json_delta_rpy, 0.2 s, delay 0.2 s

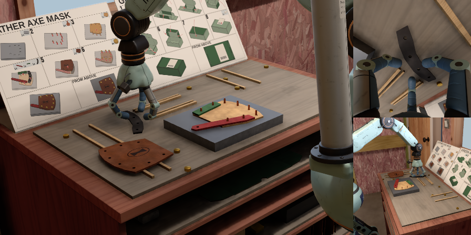R 535 179 22, 0 -1 -100, 99 16 0, 46, tips 0 -31 132, 27 15 133, -27 15 132. Base. Camera -636 973 630, 72 -57 -40, -63 -77 -4

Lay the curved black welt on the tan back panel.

{"arm": {"position": {"x": -0.2, "y": -0.1, "z": -3.6}, "grip": 0.33}}
